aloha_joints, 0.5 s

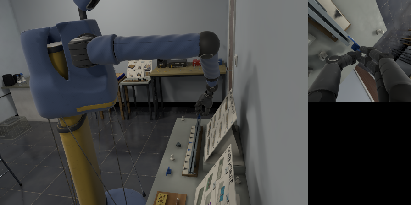R joints 91 14 -124 88 -36 19 55, 728 118 85, -20 40 -90, -35 83 44, 0, tips 0 -6 174, 15 9 178, -15 3 175. Torso joints 835. Base. Camera 311 -1347 798, 6 93 -37, 99 -10 -10
[1.586, 0.251, -2.162, 1.541, -0.628, 0.326, 0.952, 0.00, 0.000, -0.006, 0.174, 0.015, 0.009, 0.178, -0.015, 0.003, 0.175, 0.835, 0.000, 0.000, 0.000]

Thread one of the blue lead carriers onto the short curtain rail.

[1.579, 0.288, -2.156, 1.579, -0.612, 0.279, 0.967, 0.00, 0.000, 0.015, 0.162, 0.015, -0.012, 0.168, -0.015, -0.011, 0.168, 0.835, 0.000, 0.000, 0.000]
